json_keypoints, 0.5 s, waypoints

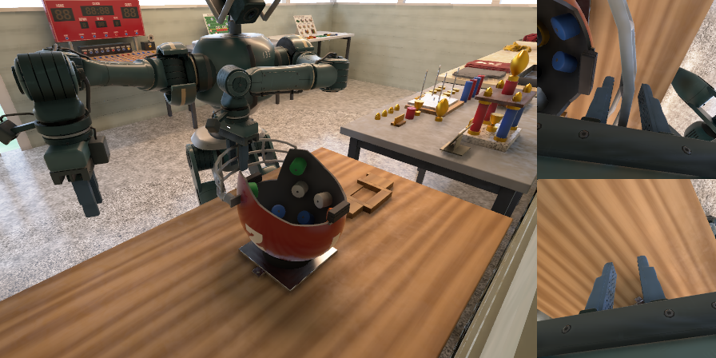R 504 -480 256, -1 -1 -100, -99 16 1, 28. L 368 -156 189, -2 0 -100, -95 -31 2, 32. Base. Camera 1020 -420 556, -75 41 -51, 48 88 0
{"right": {"points": [505.4, -479.5, 376.4, 528.0, -484.3, 256.3, 480.7, -476.5, 256.6]}, "left": {"points": [370.6, -155.8, 308.6, 343.2, -163.5, 189.2, 392.5, -147.6, 188.1]}, "base": [0.0, 0.0, 0.000]}

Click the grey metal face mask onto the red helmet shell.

{"right": {"points": [505.1, -480.1, 376.5, 527.8, -484.2, 256.3, 480.3, -477.2, 256.7]}, "left": {"points": [370.8, -156.1, 349.5, 326.0, -169.5, 230.2, 411.7, -142.8, 228.7]}, "base": [-0.4, 0.1, 0.000]}
